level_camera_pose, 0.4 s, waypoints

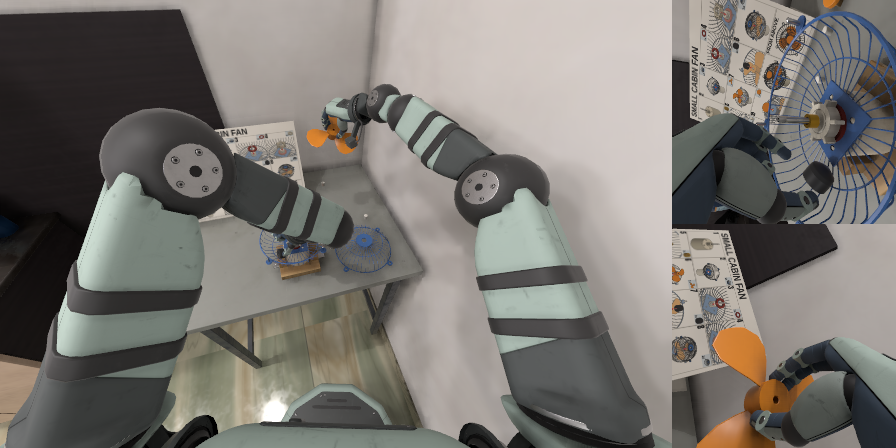R -9 295 611, -15 86 48, -73 -43 53, 28, tips 14 17 105, 20 57 105, 6 59 105, -9 36 47. L -141 482 350, -41 90 -14, 39 4 -92, 24, tips 12 -14 105, 13 -64 105, 5 -37 63, -8 -34 56. Base. Camera 619, 0 75 66, 100 0 0
R498574403485586548427457553028t500500500i500500500m500500500r500500500 L465621338459590486539504408024t500500500i500500500m500500500r500500500 B500500500

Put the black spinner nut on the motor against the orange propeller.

R498574403485587548427458553013t501513498i499494498m500495498 L463627336459590486539504408024t500500499m500501499
